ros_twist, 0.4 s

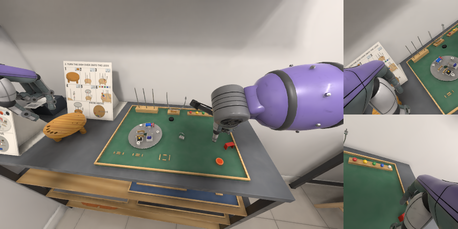R 477 -178 92, 1 2 -100, 74 -67 0, 27, tips 15 18 124, 15 76 125, 6 44 74, -10 40 66. L 421 332 250, 1 0 -100, -99 15 -1, 16, tips 15 -25 124, 15 -69 126, 7 -44 74, -10 -40 66. Base. Head 0 39. Camera 186 0 426, 78 0 -63, 0 -100 0

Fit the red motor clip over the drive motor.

right_twist: {linear: {x: -0.026, y: -0.142, z: -0.071}, angular: {x: -0.01, y: 0.02, z: -1.25}}
right_gripper: {position: 0.026}
right_thumb: {thumb_x: 0.000, thumb_y: 0.000, thumb_z: 0.000}
right_index: {index_x: 0.000, index_y: 0.000, index_z: 0.000}
right_middle: {middle_x: 0.000, middle_y: 0.000, middle_z: 0.000}
right_ring: {ring_x: 0.000, ring_y: 0.000, ring_z: 0.000}
left_twist: {linear: {x: 0.000, y: 0.000, z: 0.000}, angular: {x: 0.00, y: 0.00, z: 0.00}}
left_gripper: {position: 0.017}
left_thumb: {thumb_x: 0.000, thumb_y: 0.000, thumb_z: 0.000}
left_index: {index_x: 0.000, index_y: 0.000, index_z: 0.000}
left_middle: {middle_x: 0.000, middle_y: 0.000, middle_z: 0.000}
left_ring: {ring_x: 0.000, ring_y: 0.000, ring_z: 0.000}
cmd_vel: {linear: {x: 0.000, y: 0.000}, angular: {z: 0.000}}
head: {pan: 0.00, tilt: 0.00}
